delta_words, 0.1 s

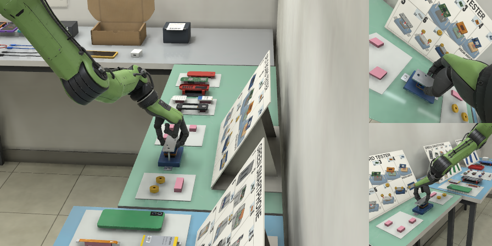R -56 813 1633, 0 100 -4, 99 0 -12, 30, tips 15 24 124, 23 69 125, 6 69 125, -10 42 56. Base. Camera 869, -1 42 91, 100 2 0

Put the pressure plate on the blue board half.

R left 1 down 2 tipaway 0 close 15t501509499i499496499m500496498r500499501
